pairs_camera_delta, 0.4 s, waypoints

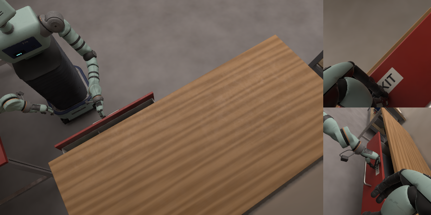R -646 30 1284, 4 39 92, 100 -4 -2, 26, tips 13 20 104, 17 59 105, 3 58 105. L -361 73 1420, 35 89 30, -25 -23 94, 0, tips 12 -32 103, 18 -39 105, 4 -36 103. Base. Camera 1424, -3 -40 -92

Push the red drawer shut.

R: position x=+0 y=+0 z=+0 thumb thumb_x=+0 thumb_y=+0 thumb_z=+1 index index_x=+0 index_y=+1 index_z=+0 middle middle_x=+0 middle_y=+0 middle_z=+0 | L: position x=+23 y=+31 z=-14 rotation rx=-0.1 ry=-0.4 rz=-1.0 thumb thumb_x=+1 thumb_y=-4 thumb_z=-1 index index_x=+0 index_y=-1 index_z=+0 middle middle_x=+0 middle_y=-4 middle_z=+1 | base forward=+0 left=+0 turn_left=+0.0
